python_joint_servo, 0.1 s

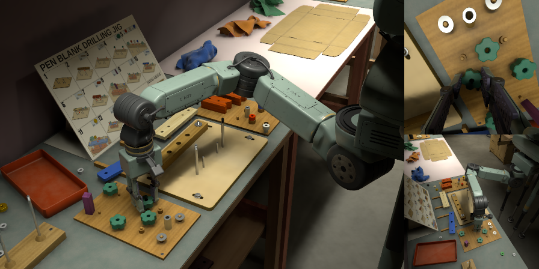R joints 24 103 -81 102 -76 96 -77, 657 238 884, 0 0 -100, 40 92 0, 34. Torso joints 583. Base. Camera 58 920 1668, 44 -70 -56, -86 -52 -3
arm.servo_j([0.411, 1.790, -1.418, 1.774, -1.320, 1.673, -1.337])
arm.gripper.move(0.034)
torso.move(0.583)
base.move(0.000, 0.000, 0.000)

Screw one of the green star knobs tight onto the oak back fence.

arm.servo_j([0.412, 1.794, -1.414, 1.771, -1.316, 1.677, -1.343])
arm.gripper.move(0.000)
